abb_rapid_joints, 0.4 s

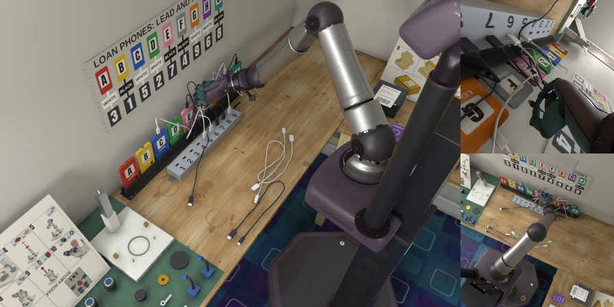R joints 19 53 14 94 -74 -47 -68, 706 64 177, 97 13 -18, -18 94 -28, 2, tips 18 34 107, 19 57 108, 6 45 62, -10 44 56, -22 42 51. Torso joints 685. Base. Camera -175 811 1168, 45 -47 -76, -72 -69 0
MoveAbsJ [18.7,53.3,14.4,94.4,-73.9,-46.7,-67.9], vmax, fine, tool0;
g_MoveTo 1.5;
Set_thumb [18.2,34.3,106.6];
Set_index [19.0,56.6,108.3];
Set_middle [6.5,45.1,62.4];
Set_ring [-10.0,43.5,55.9];
Set_little [-21.9,41.7,51.3];
Set_torso [684.8];
Set_base [0.0,0.0,0.0];

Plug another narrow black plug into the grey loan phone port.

g_MoveTo 0.0;
Set_thumb [21.1,52.8,95.3];
Set_index [21.6,39.6,96.4];
Set_middle [6.4,45.1,62.4];
Set_ring [-10.1,43.7,55.5];
Set_little [-21.4,41.4,50.7];
